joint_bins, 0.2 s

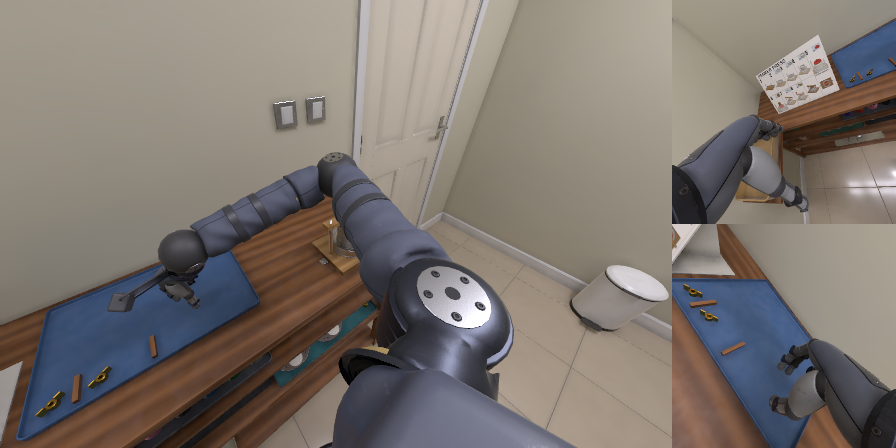R joints 92 45 -102 113 52 -67 75, 552 -146 972, -1 0 -100, 100 6 -1, 39, tips 14 19 124, 24 74 125, 6 74 125, -10 41 66, -22 39 60. L joints 67 121 -34 120 113 -78 11, 310 461 1235, 0 0 -100, -100 0 0, 96, tips 15 12 123, 21 -106 124, 4 -106 125, -13 -107 122, -28 -104 102. Torso joints 717. Base. Head -59 39. Camera 95 -73 1440, 41 -67 -63, -85 -52 0

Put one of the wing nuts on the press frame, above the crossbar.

124 100 127 106 127 132 130 105 128 128 128 128 128 128 128 128 128 128 128 128 128 128 128 128 128 129 128 128 128 128 255 128 128 128 128 128 128 128 128 128 128 128 128 128 128 128 128 128 128 128 128 128
